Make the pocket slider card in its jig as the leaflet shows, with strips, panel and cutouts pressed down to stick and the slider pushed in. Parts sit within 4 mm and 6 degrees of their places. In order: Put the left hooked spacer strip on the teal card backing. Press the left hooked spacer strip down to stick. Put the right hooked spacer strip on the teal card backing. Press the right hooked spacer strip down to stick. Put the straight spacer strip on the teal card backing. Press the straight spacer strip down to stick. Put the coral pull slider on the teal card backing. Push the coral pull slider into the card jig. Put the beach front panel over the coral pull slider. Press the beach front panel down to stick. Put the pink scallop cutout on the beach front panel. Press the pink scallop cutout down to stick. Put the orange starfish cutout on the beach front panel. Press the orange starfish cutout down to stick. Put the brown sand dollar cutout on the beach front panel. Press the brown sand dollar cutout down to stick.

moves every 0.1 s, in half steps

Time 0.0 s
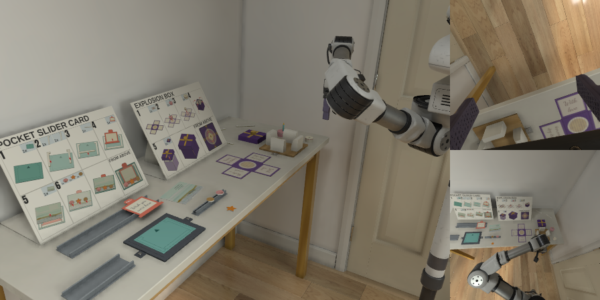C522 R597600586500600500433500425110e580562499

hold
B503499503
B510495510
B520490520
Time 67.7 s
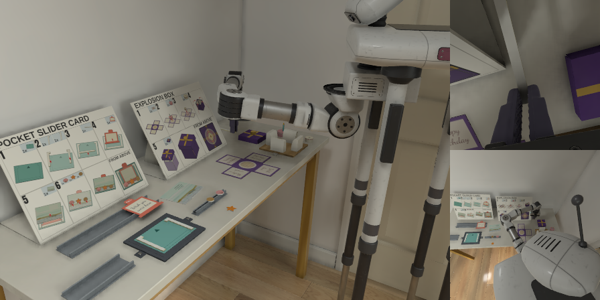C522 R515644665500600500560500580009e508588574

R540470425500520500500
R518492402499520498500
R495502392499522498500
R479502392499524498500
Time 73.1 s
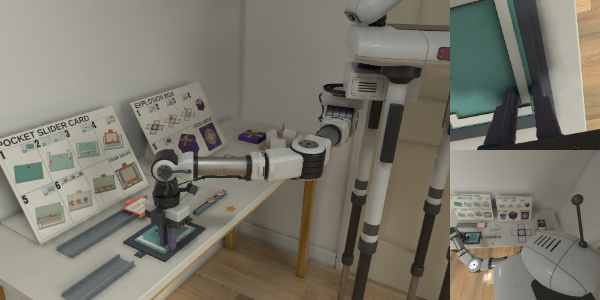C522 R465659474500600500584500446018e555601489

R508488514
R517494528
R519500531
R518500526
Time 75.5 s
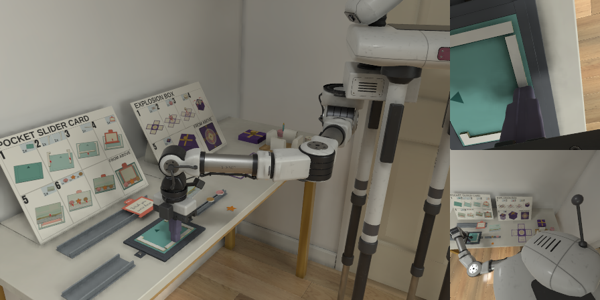C522 R469658481500600500584500445000e560600487

R492448516500500500540
R479450542500498500540
R466462567499498498540
R458482583499498498540
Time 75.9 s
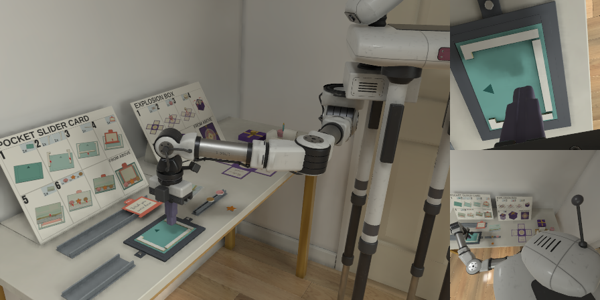C522 R465648489500600500584500446000e556596489

R457492584500498500540
R457498584501498502540
R455500586500498500540
R457500587500498500540
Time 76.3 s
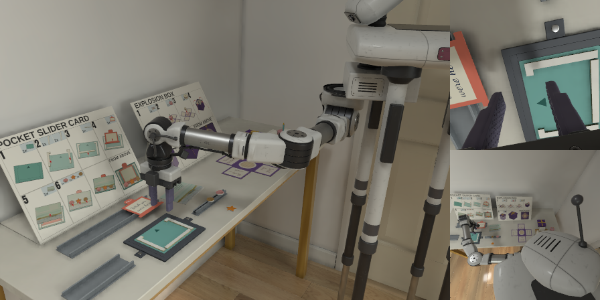C522 R456647508500600500585500447054e546595495

R455500586500498500540
R457502584501498502528
R457506582501498502500
R465514566500498500500
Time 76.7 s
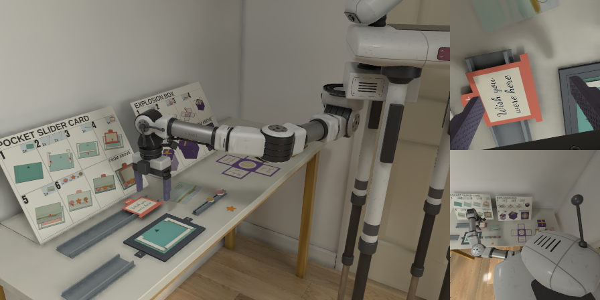C522 R446648526500600500586500449096e535595504

R476518547
R488512524
hold
hold
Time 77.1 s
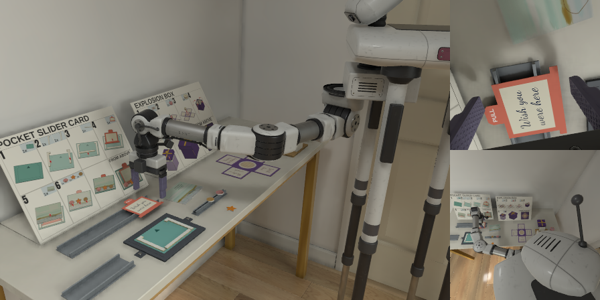C522 R443650532500600500586500449096e531596508

R498516494
R494530489
R494534489
R496530495
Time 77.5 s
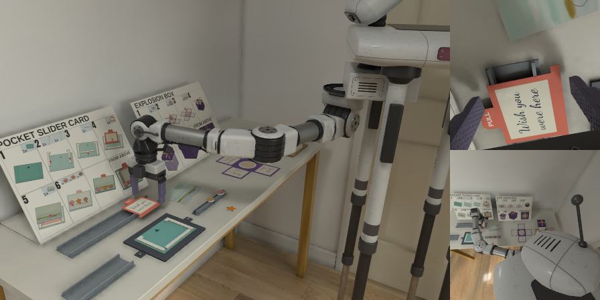C522 R442655531500600500586500449096e531599508

R499520498
R500510500
hold
hold
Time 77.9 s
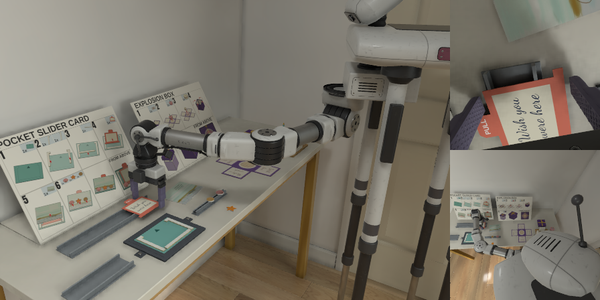C522 R442658531500600500586500449096e531600508

R500500500500502500488
hold
hold
hold
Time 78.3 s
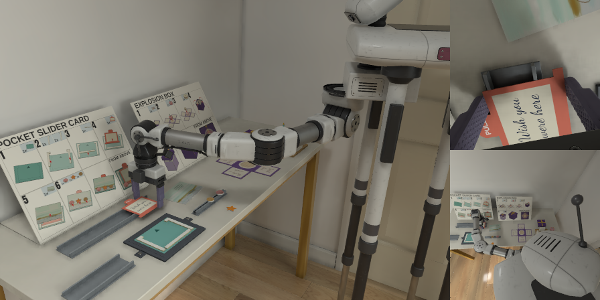C522 R442658531500600500586500448086e531600508

hold
hold
R500484497
R503466495
R514454476
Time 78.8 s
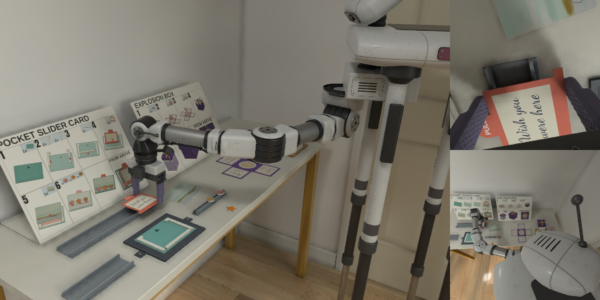C522 R443653530500600500586500448086e531598508

R527456456
R541468435500502500500
R548482422
R550494415500502500500e557508453
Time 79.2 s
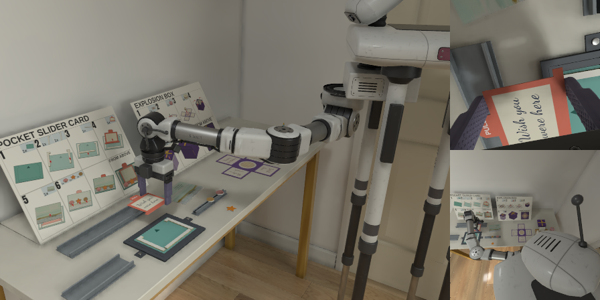C522 R452647515500600500585500448086e540595500

R550504418500502500500
R548518425502504499500
R539528434
R525538457
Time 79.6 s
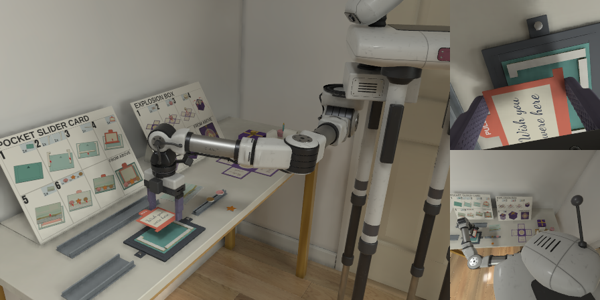C522 R461651500500600501584500446086e551598492

R511538481499500498500
R503524495
hold
R500500500
hold
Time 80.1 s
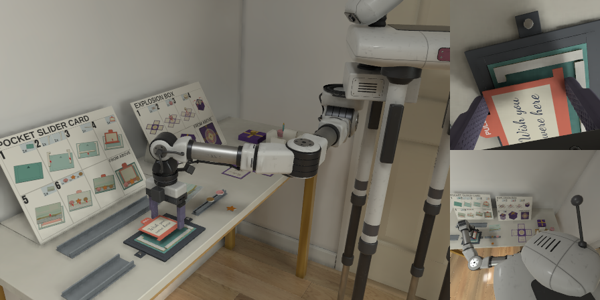C522 R461656499500600500584500446086e552600491

hold
hold
R499508498
R498516497
R496516498
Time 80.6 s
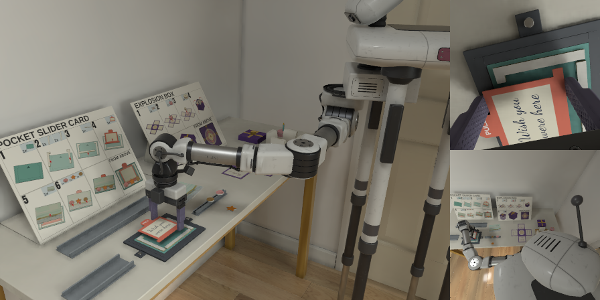C522 R461657498501600500584500446086e552601491

R497512500
R500510500
R501506502500500500506
R501504502
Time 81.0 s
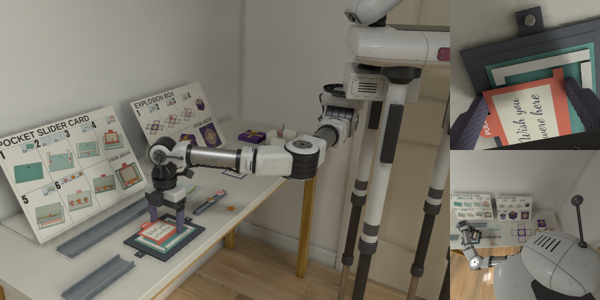C522 R461659498500600500584500446086e551602491

hold
hold
R502504499501500502500
hold
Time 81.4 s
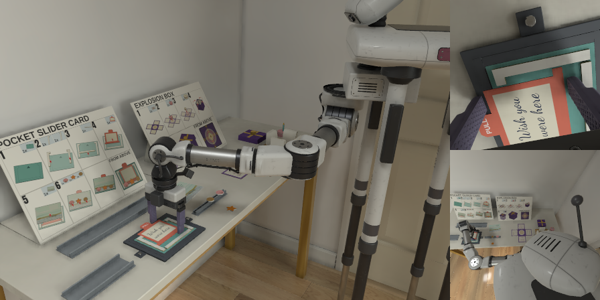C522 R461659498500600500584500446091e552602491

hold
hold
R502498499
R496494498500500500500
R475490491499500498500
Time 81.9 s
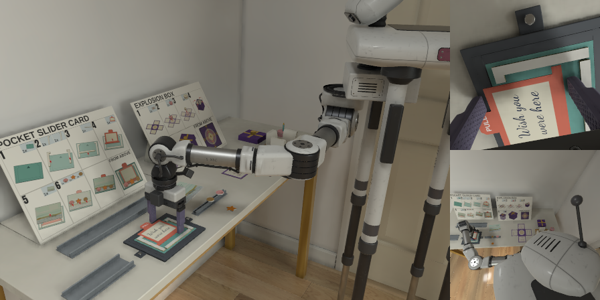C522 R460658498500600500584500446092e552601491

R455492487496500495500
R453502489495500494500
R467508490496500495500
R489506489
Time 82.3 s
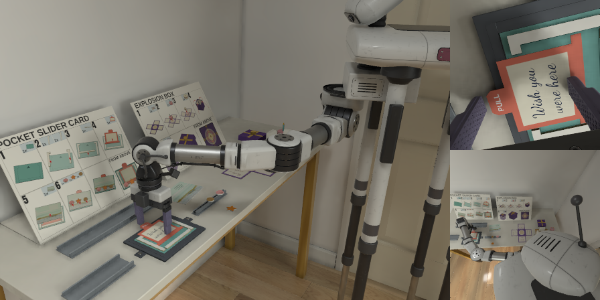C522 R452659495505600498584495446092e541600499

R507502489
R516500488
R517498489
R514498492
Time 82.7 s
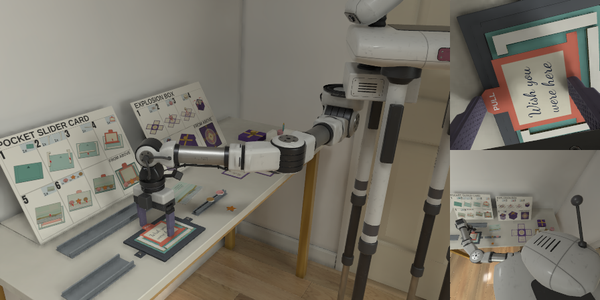C522 R455659493504600497584495446092e543600497

R512498493
hold
hold
hold
R500494500
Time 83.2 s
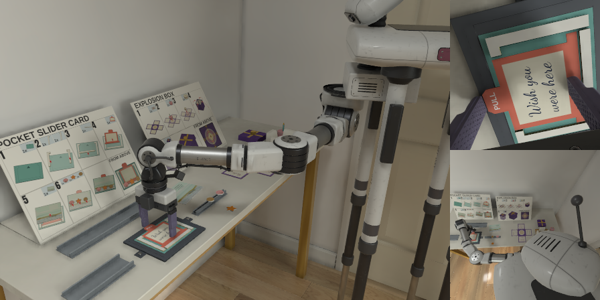C522 R456658492504600497584495446092e545600496

R501486502
R503464510
R505448526500498500518
R510452558501494502500
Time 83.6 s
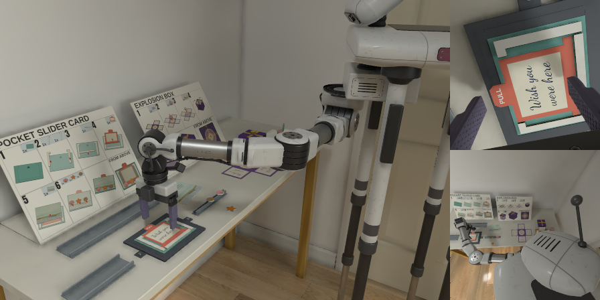C522 R457652495504600497584495446092e545596495

R515468587501492502500
R519486602501494502500
R520496606501494502500
R520500606503492500500e497508502
